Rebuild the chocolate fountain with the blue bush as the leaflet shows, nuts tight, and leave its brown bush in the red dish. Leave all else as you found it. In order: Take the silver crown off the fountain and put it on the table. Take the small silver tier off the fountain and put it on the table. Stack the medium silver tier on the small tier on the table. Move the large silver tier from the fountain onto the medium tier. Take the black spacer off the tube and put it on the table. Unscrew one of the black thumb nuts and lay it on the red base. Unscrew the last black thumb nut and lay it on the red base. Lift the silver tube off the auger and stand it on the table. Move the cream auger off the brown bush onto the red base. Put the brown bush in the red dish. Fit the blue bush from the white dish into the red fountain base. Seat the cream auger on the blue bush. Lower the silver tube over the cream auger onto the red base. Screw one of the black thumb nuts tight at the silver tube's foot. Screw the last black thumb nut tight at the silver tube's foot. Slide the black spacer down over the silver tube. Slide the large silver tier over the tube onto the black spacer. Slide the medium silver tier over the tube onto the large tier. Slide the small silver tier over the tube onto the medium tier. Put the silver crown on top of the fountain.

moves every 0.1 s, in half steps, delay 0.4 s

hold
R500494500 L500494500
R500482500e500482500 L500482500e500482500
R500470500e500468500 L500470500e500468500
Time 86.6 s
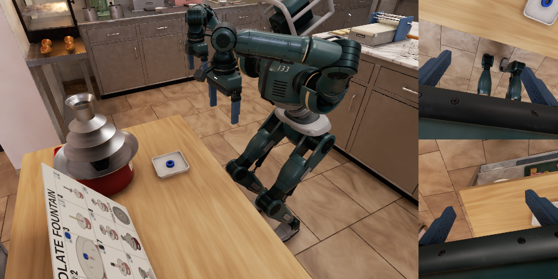C535 R485603519500600499549500413110e490560593 L507597421499600500451500587110e581556417

R500468500e498464501 L500468500e502464499
R500480500e498478501 L500480500e502478499
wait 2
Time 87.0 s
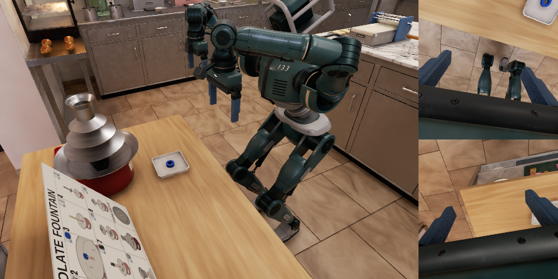C535 R485600519500600499549500413110e490559593 L507594421500600500451500587110e581555417

hold
hold
B500500501
B503500508
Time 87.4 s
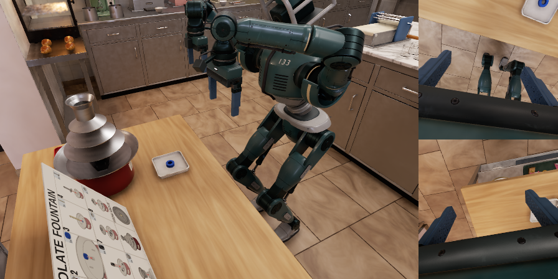C535 R485596519500600499549500413110e490554593 L507591421499600500451500587110e581550417

B509501522
B517501538
B523502551
B527503562
B529503569
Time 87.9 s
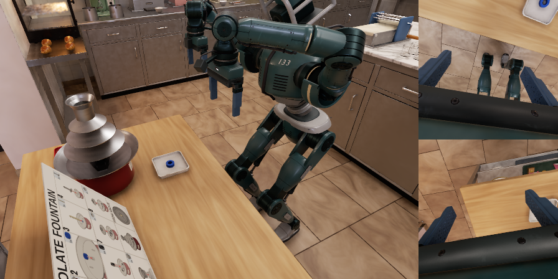C535 R485596518500600499549500413110e489554592 L508590421499600500450500587110e582550417

B531503573
B531503572
B529504567
B525503559
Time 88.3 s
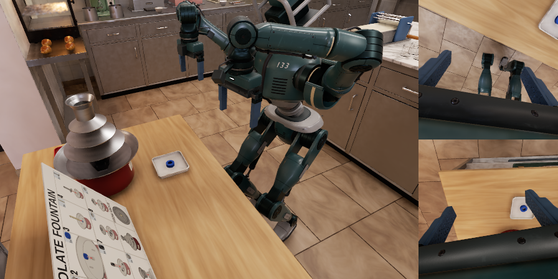C535 R480596495500600499563500422110e474554572 L518590403499600500437500577110e590550412

B520502548
B514501534
B508501519
hold
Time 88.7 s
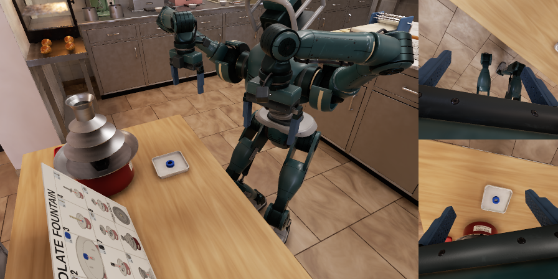C535 R479596465500600500578500437110e457554539 L536591383499600500422500563110e604550407

hold
hold
hold
hold
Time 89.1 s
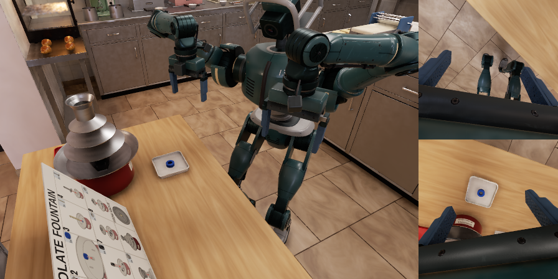C535 R480596453500600500583500444110e452554521 L544591376499600500417499556110e612550405

hold
hold
R491500501496506498500 L520514508
R482500503489512495500 L538526515
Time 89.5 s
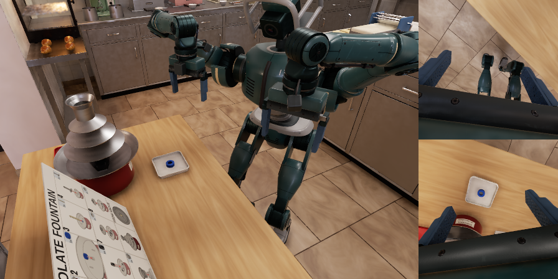C535 R480596453500600499583500444110e452554521 L544591376499600500417500556110e612550405

R473498504483520493500 L548530520
R466498504479524491500 L547530518
R463498504477528489500 L547532518
R463498504477530489500 L547532518
R466496504480532489500 L547530518e552514507
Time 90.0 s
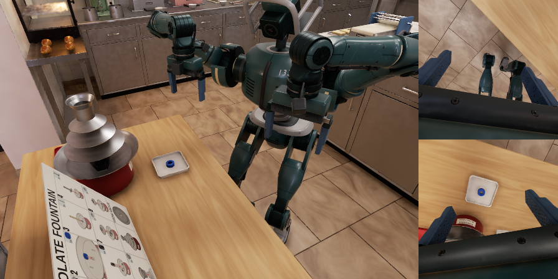C535 R478596453502600496580496440110e450555524 L548593378499600500417500556110e617551405

R468496503480532489500 L547530518
R467494502482530488500 L546530519
R467494502482532488500 L547532518e552536500
R467492502485532489500 L547530518e549544497
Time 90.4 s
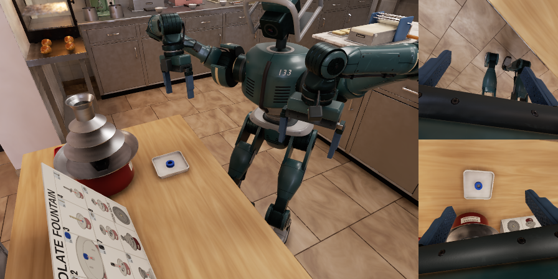C535 R471596454507598479566480428110e446561535 L558600382499600500417500556110e629555405

R468492500485532489500 L547530518
R466492500485532489500 L547532518
R467492502486534488500 L547532518
R468490500488534486500e502514528 L547530518
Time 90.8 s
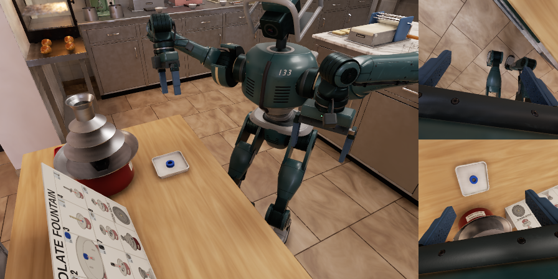C535 R464595455508593464546465418110e445568544 L568607385499600500417499556110e640560406

R468490500488534486500 L547530518
R467488499488532486500 L546532516
R467488499488532486500 L546532516500500500500
R467488499487534485500 L547530518
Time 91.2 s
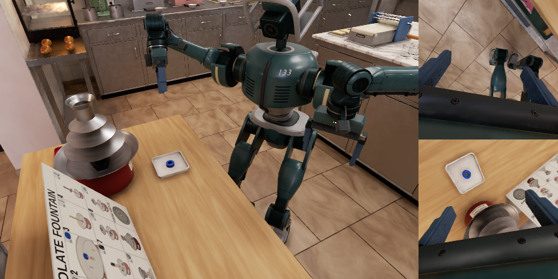C535 R457593455506588453522452415110e444572550 L578613389499600500417500556110e650569407

R468488500488534484500 L547530518
R468488500490532485500 L546530519
R469486498490532485500 L544532518
R468486496491532484500 L546532516
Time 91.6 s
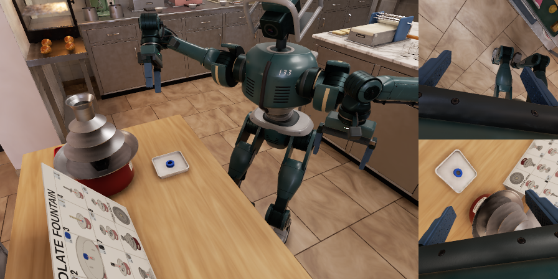C535 R450591455503583444496444417110e444575554 L588620393499600500417499556110e660579410

R467486499490532483500 L543528516
R469486498490532483500 L528516512
R469486498490534483500 L511506505
R468486496491532484500e503492500
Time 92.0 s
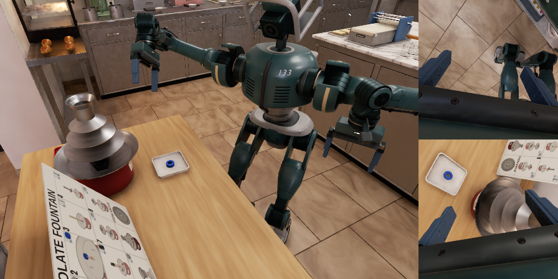C535 R443588454498578437469440426110e445578557 L598627397499600500417499556110e668592415

R468486496490532483500e504492502
R470484496492532481500
R470484496492532481500
R469482495490532483500
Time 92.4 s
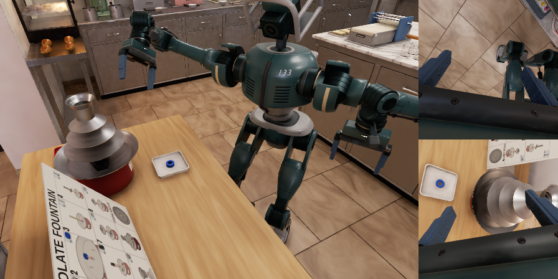C535 R437585454492574433445441441110e445579557 L604631400499600500417499556110e672601420

R471484494489532481500
R472484495491530480500
R472482495492530481500
R473482492492530481500
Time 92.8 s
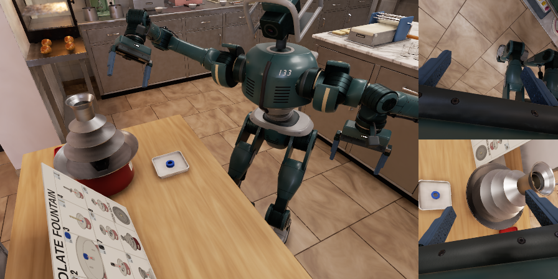C535 R430582453486571431426446460110e445577557 L604631399499600500417499556110e672601420

R474482491489532481500
R474482491489532481500
R476482490489530481500
R475482489489530481500
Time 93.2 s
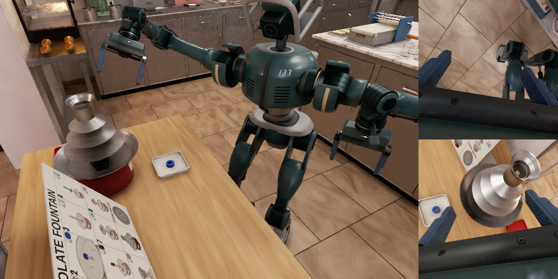C535 R424578452480569430412456482110e445576556 L604631399499600500417499556110e672601420

R476482490489530481500e504478488
R477480489489530478500
R479480488488530479500
R481482487489530481500
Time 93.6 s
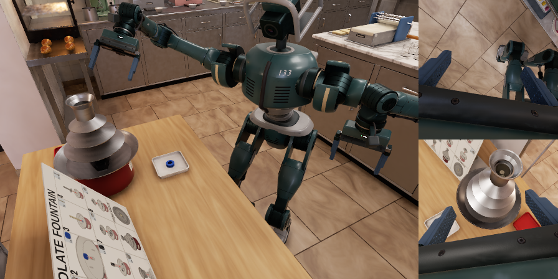C535 R419574450474566430405469506110e445573554 L604631399499600500417499556110e672601420

R481480487489530481500
R486482488491524484500
R491488491492516489500
R495494496
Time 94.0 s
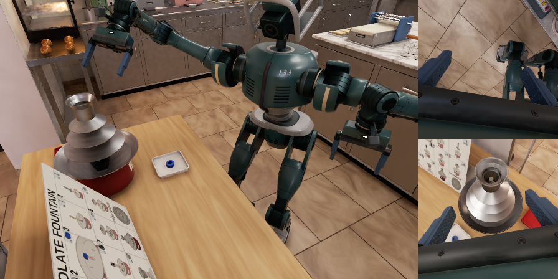C535 R414570448469565431405485529110e446569551 L604631399499600500417499556110e672600420

R497498500499504498500
hold
hold
R496510488
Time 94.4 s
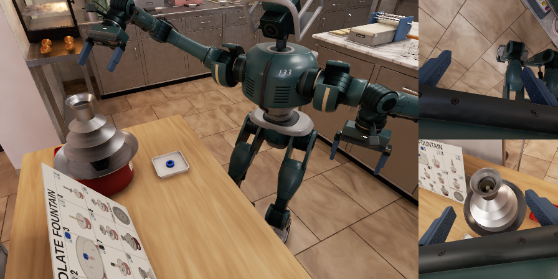C535 R411567445465565432411499546110e446566547 L604631399499600500417499556110e672600420

R491520477500498500497
R488528469
R489528471500500500497
R489528471
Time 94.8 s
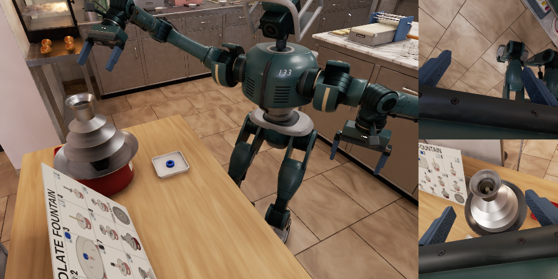C535 R410566445464564433412500548110e446566547 L604631399499600500417499556110e672600420

R488526469
R488526469
R488528469498500501497
R488528469e499496478
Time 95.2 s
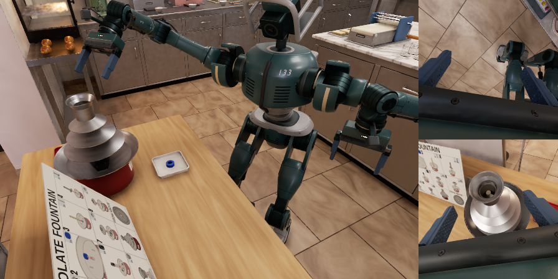C535 R408571440464565433412500547105e445566543 L604631399499600500417499556110e672600420

R485528469
R483530466500500500500
R483534466
R485530472
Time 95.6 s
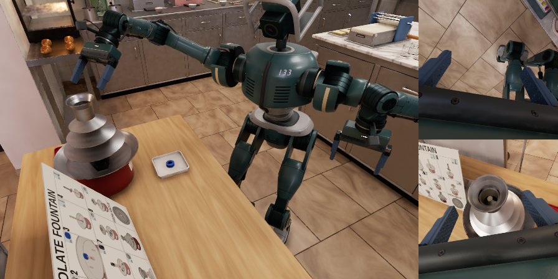C535 R406577433464564432412500547102e444566539 L604631399499600500417499556110e672600420

R489520478
R494510487
hold
hold
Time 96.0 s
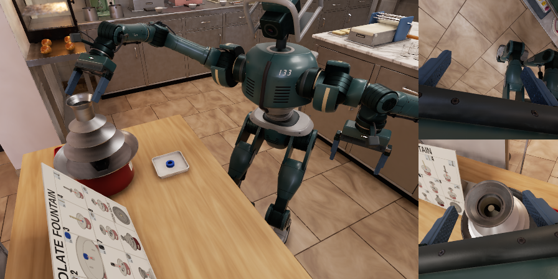C535 R402584426464564433412500547102e444566533 L604631399499600500417499556110e672600420

R501500502500500500488
hold
R500500500
hold
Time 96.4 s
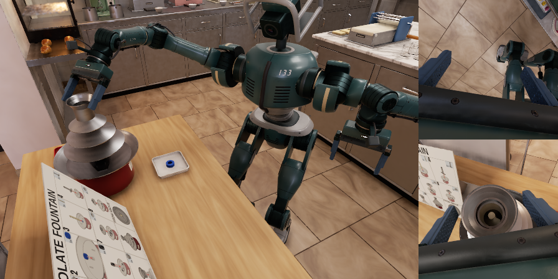C535 R401586423464564432412500547102e444567530 L604631399499600500417499556110e672600420

R500500500500500500486
hold
hold
hold
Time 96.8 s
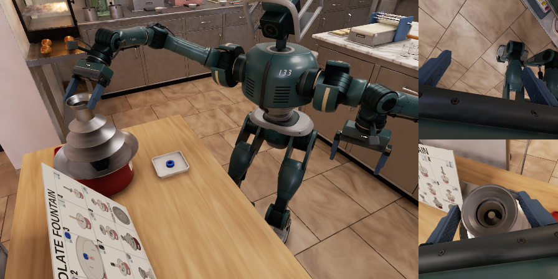C535 R401586423464564432412500547090e444567530 L604631399499600500417499556110e672600420

hold
R500500500500500500496
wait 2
R500488500
R500478500
R502468499
R500468500
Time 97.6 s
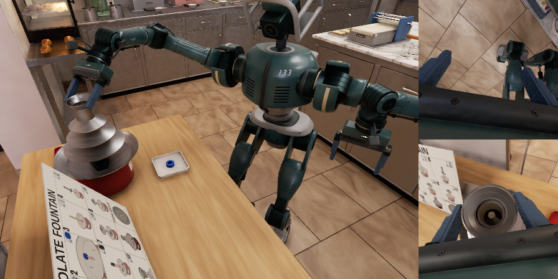C535 R401586423464564432412500547079e444567530 L604631399499600500417499556110e672600420

R500478500
hold
hold
hold
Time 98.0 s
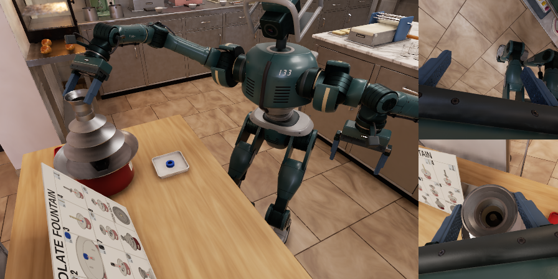C535 R401582423464564432412500547079e444566529 L604631399499600500417499556110e672600420

R513502491
R527500479
R540482469
R548460464
R558438457
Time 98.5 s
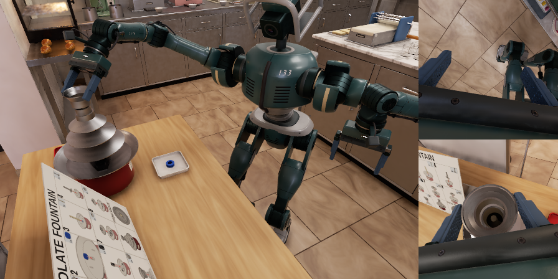C535 R401580423464564432412500547079e445565528 L604631399499600500417499556110e672600420

R563430450e536452450
R572440446
R574458445
R574484445500502500500
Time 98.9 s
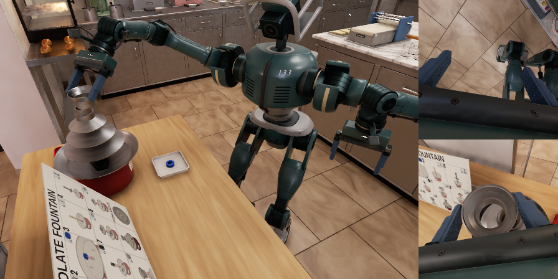C535 R408576417464564432412500547079e446562524 L604631399499600500417499556110e672600420

R572510446
R573540448500502500500
R571560447
R564574452500504500500
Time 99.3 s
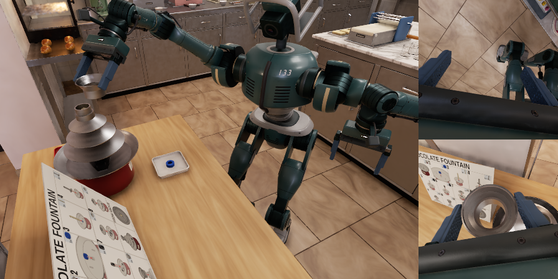C535 R421565408464565433412500547079e454553513 L604631399499600500417499556110e672600420

R560584457
R557588462500504500500e519502462
R552592463500504500500e522504458
R549594465500506500500
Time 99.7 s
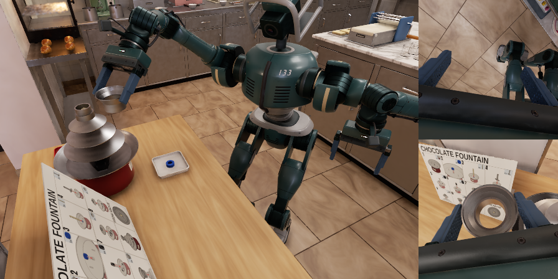C535 R436569396463564433413500549079e459551505 L604631399499600500417499556110e672600420

R546598468500506500500
R544596469500506500500
R542598470500508500500e514542444
R541600471500508500500e514550441
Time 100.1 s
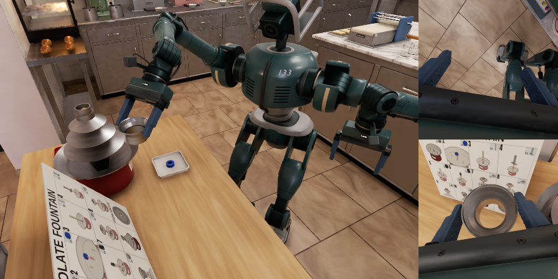C535 R450589386460564434414500552079e463552496 L604631399499600500417499556110e672600420

R538598471500510500500
R538598471500510500500
R539600472500510500500e527562442
R536598472498512501500e527574444
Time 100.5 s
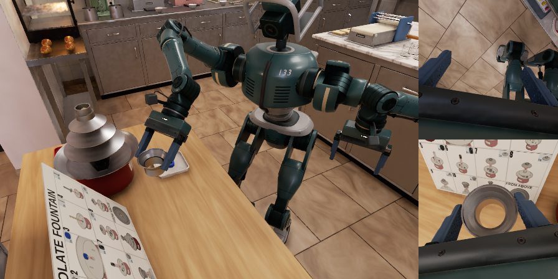C535 R460610379457564437417500556079e466558485 L604631399499600500417499556110e672600420

R534592471498512501500
R524578478500510500500
R512562486500508500500
R502552496499508498500e508546484
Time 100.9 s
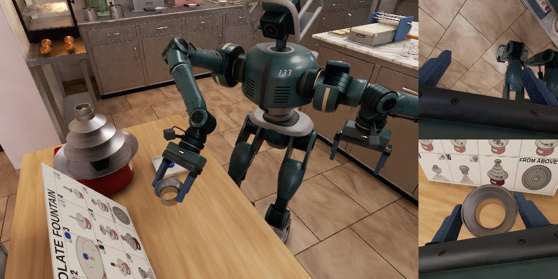C535 R468631373453565440421500562079e472569472 L604631399499600500417499556110e672600420

R500550500500506500500e502548489
R498538501e500536493
R500524500
R500512500
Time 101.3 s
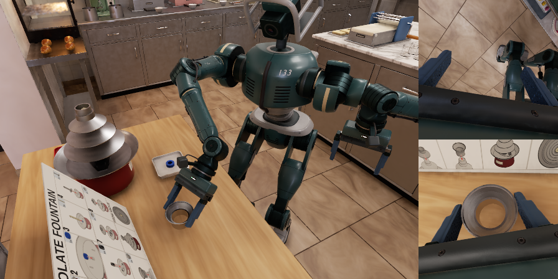C535 R472647368448564444426500567079e478583463 L604631399499600500417499556110e672600420

hold
hold
R500502500500500500523
hold
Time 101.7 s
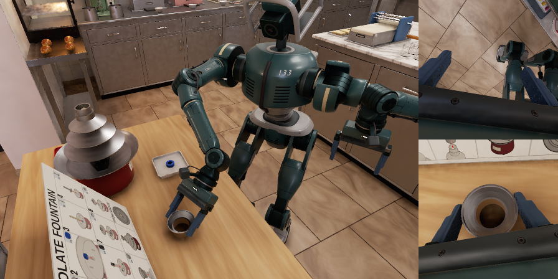C535 R473657368446564445429500570079e478590462 L604631399499600500417499556110e672600420

hold
hold
hold
hold
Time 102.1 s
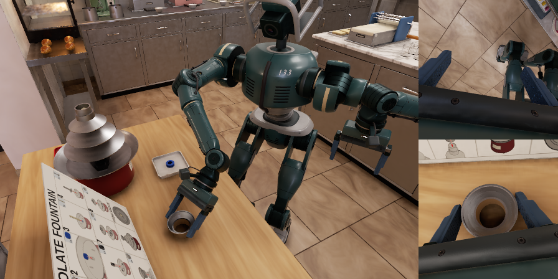C535 R473657368446564445429500570087e478590462 L604631399499600500417499556110e672600420

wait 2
R509488509
R518476519
R525464529500504500500
R524458537502508499500
R512454548502510499500
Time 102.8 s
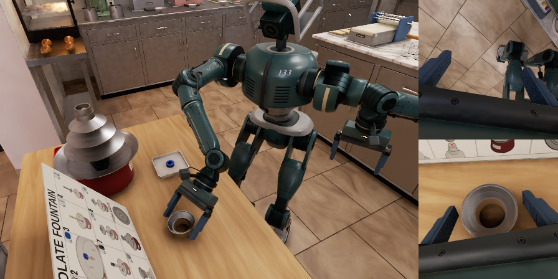C535 R473657368446564445429500570102e478591462 L604631399499600500417499556110e672600420

R497454558500510500500
R486454576500512500500
R483450590500514500497e463442548
R482448599500512500500e463440555
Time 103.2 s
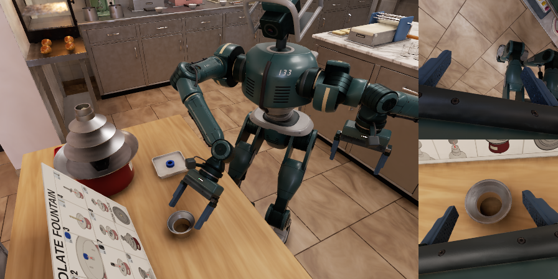C535 R477652372445564446430500571102e477584464 L604631399499600500417499556110e672600420

R480448600502512499497e464444563
R478448597502510499500
R474446595503510500496
R470444592501508502500
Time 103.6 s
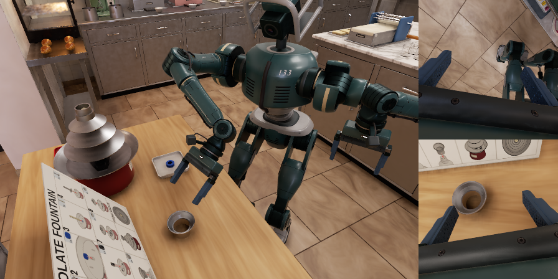C535 R476640389441564451436500577099e470573472 L604631399499600500417499556110e672600420

R465442589500506500495
R455440581502506499500e467466595
R446438575502504499496
R436438562
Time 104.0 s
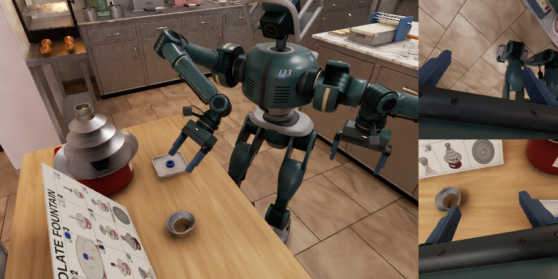C535 R471629409438564455442500581092e462562486 L604631399499600500417499556110e672601420

R424440552501500502497
R414444534e476510591
R406448520500498500500e481516577
R402452503500496500500e484518558
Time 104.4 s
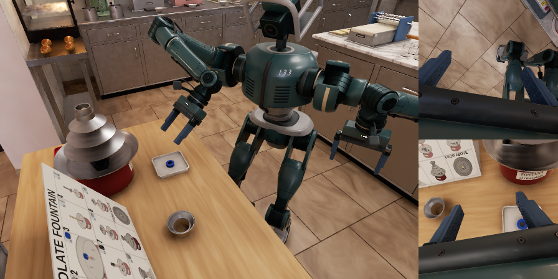C535 R462616427436564457444501583083e454556506 L604631399499600500417499556110e672600420

R399456493500494500496
R398460481500492500500
R399466476500490500500
R399464476500490503500
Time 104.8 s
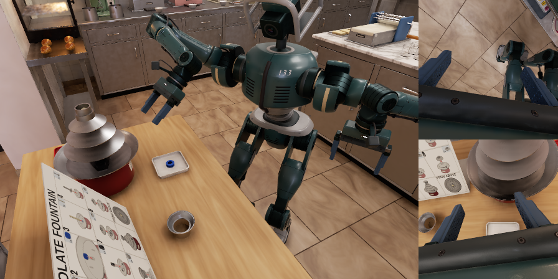C535 R445604435437564457444500583080e449558526 L604631399499600500417499556110e672600420

R406464481498490501500
R428468492498490501500
R452474502500492500500e500500507
R478486503
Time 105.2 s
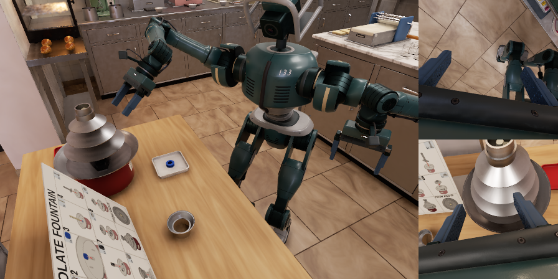C535 R424595432440565453439500579076e446562532 L604631399499600500417499556110e672600420

hold
hold
hold
R493508493
